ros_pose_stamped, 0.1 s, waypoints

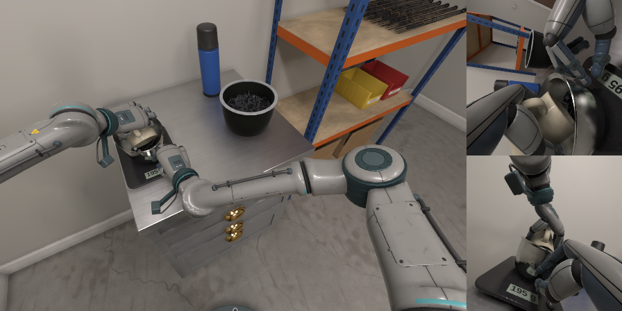R 518 227 60, 45 54 -72, 70 28 65, 6, tips 15 37 122, 23 58 122, 6 58 123, -9 31 78, -18 32 70. L 601 295 105, 50 31 -81, -59 80 -6, 69, tips 15 -4 124, 21 -90 123, 3 -86 123, -13 -87 120, -28 -89 104. Camera 127 2 570, 64 2 -77, 3 -100 0
right_pose: {position: {x: 0.5181, y: 0.2273, z: 0.0600}, orientation: {x: 0.469, y: 0.799, z: 0.372, w: 0.061}}
right_gripper: {position: 0.0061}
right_thumb: {thumb_x: 0.0149, thumb_y: 0.0371, thumb_z: 0.1221}
right_index: {index_x: 0.0234, index_y: 0.0580, index_z: 0.1220}
right_middle: {middle_x: 0.0062, middle_y: 0.0584, middle_z: 0.1228}
right_ring: {ring_x: -0.0087, ring_y: 0.0313, ring_z: 0.0783}
right_little: {little_x: -0.0185, little_y: 0.0324, little_z: 0.0704}
left_pose: {position: {x: 0.6006, y: 0.2949, z: 0.1047}, orientation: {x: -0.305, y: 0.901, z: 0.069, w: 0.301}}
left_gripper: {position: 0.0694}
left_thumb: {thumb_x: 0.0155, thumb_y: -0.0035, thumb_z: 0.1236}
left_index: {index_x: 0.0208, index_y: -0.0900, index_z: 0.1225}
left_middle: {middle_x: 0.0035, middle_y: -0.0860, middle_z: 0.1231}
left_ring: {ring_x: -0.0128, ring_y: -0.0867, ring_z: 0.1196}
left_little: {little_x: -0.0277, little_y: -0.0890, little_z: 0.1042}

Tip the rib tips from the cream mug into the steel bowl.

right_pose: {position: {x: 0.5176, y: 0.2268, z: 0.0604}, orientation: {x: 0.469, y: 0.798, z: 0.373, w: 0.061}}
right_gripper: {position: 0.0059}
right_thumb: {thumb_x: 0.0148, thumb_y: 0.0372, thumb_z: 0.1226}
right_index: {index_x: 0.0234, index_y: 0.0579, index_z: 0.1222}
right_ring: {ring_x: -0.0087, ring_y: 0.0311, ring_z: 0.0776}
right_little: {little_x: -0.0175, little_y: 0.0320, little_z: 0.0711}
left_pose: {position: {x: 0.5970, y: 0.2921, z: 0.0901}, orientation: {x: -0.311, y: 0.910, z: 0.053, w: 0.270}}
left_gripper: {position: 0.0548}
left_thumb: {thumb_x: 0.0191, thumb_y: -0.0576, thumb_z: 0.1055}
left_index: {index_x: 0.0202, index_y: -0.0589, index_z: 0.1214}
left_middle: {middle_x: 0.0043, middle_y: -0.0682, middle_z: 0.1201}
left_ring: {ring_x: -0.0133, ring_y: -0.0807, ring_z: 0.1194}
left_little: {little_x: -0.0277, little_y: -0.0880, little_z: 0.1044}
